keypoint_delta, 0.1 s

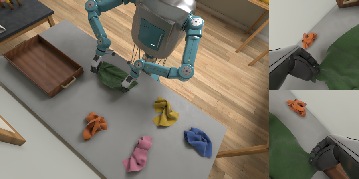R -173 921 644, -4 100 -4, -57 -5 -82, 0, tips 16 43 122, 21 57 124, 4 57 124. L 42 921 500, -3 100 -5, 60 6 80, 0, tips 16 -43 123, 21 -56 125, 4 -54 123. Base. Camera 1792, 10 87 48, 99 -12 0

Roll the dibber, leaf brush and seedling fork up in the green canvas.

R511484515497500495497499495t501507498i500495499m500499500 L512484516496500494496499495t501491497i500507497m500501499 B500500500
